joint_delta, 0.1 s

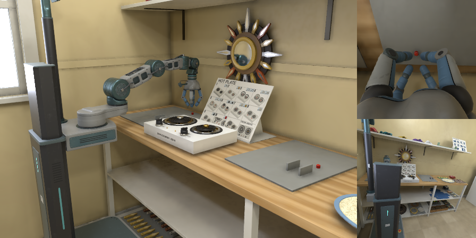R joints -11 8 62 33 -2 85 -41, 761 63 80, 1 0 -100, 70 72 1, 34, tips 0 -27 158, 26 0 157, 0 26 157, -26 0 157. Torso joints 589. Base. Camera -496 -1543 505, 56 79 -25, 81 -58 -2

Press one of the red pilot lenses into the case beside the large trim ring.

R500501499502497499502501t500500500i501500500m500500500r500500500 B500500500
